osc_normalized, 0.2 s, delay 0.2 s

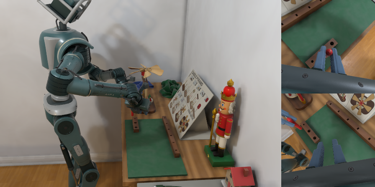R 311 -414 186, 49 42 -76, 65 -76 0, 21. L 327 -242 135, 17 -62 -76, -96 -28 1, 13. Base. Camera -176 -1421 773, 39 83 -40, 91 -42 1

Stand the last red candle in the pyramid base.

[0.000, 0.000, 0.000, 0.000, 0.000, 0.000, 0.62, -0.179, 0.207, -0.031, -0.003, -0.004, -0.011, 1.00, 0.000, 0.000, 0.000]
